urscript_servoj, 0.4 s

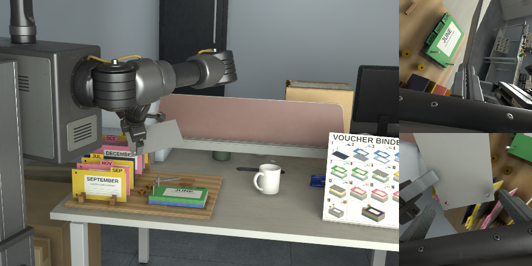R joints 93 21 -107 125 -51 -48 41, 516 -30 983, 59 41 -70, -41 -59 -70, 110. L joints 86 17 -96 71 -43 36 -66, 591 -22 1000, -18 -77 -61, -59 -42 70, 2. Torso joints 768. Base. Camera -981 -974 1489, 87 41 -27, 43 -90 3
servoj([1.6176, 0.3665, -1.8663, 2.1778, -0.8980, -0.8395, 0.7229]) # right
rq_move(0) # right
servoj([1.4936, 0.3054, -1.6699, 1.2330, -0.7500, 0.6265, -1.1463]) # left
rq_move(251) # left
set_torso([0.768])
set_base([0.000, 0.000, 0.0000])

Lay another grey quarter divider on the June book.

servoj([1.5941, 0.3648, -1.8632, 2.1449, -0.8709, -0.8385, 0.6775]) # right
servoj([1.4957, 0.3045, -1.6714, 1.2309, -0.7505, 0.6286, -1.1480]) # left
rq_move(255) # left
set_base([0.000, 0.000, -0.0005])
